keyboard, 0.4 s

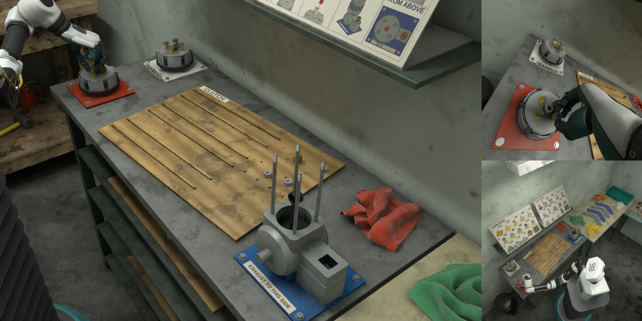R -438 659 1304, -1 100 1, 95 1 31, 8, tips 13 35 123, 24 59 125, 6 57 124, -10 42 57, -22 41 52. Base. Camera 759, 0 61 79, 100 0 0

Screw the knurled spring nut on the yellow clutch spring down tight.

> r1 e39 x8 thumb 0 1 1 ring 0 1 -1 little 0 1 -1
